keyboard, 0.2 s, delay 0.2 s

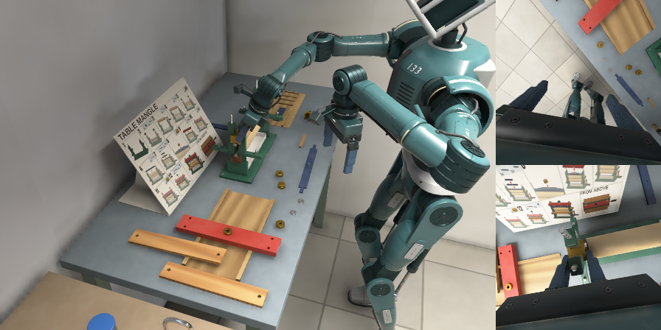R -20 776 1180, -41 90 13, 32 0 95, 29. L 229 647 893, -1 100 0, -27 0 96, 110. Base. Camera 952, 0 61 80, 100 0 0

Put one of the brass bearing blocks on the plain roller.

R> f1 z10
